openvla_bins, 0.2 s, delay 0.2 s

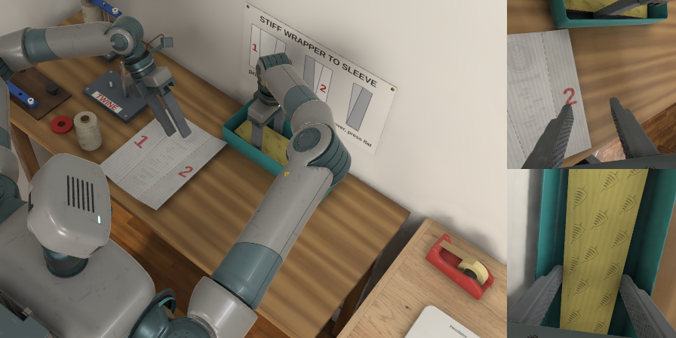R 37 -79 1684, -4 58 82, -62 62 -47, 80. L -183 -93 1541, 40 79 47, 67 10 -74, 52. Base. Camera 1340, 5 -59 -81

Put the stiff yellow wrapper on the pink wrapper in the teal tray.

128 128 127 128 128 128 151 128 128 128 128 128 128 104 128 128 128
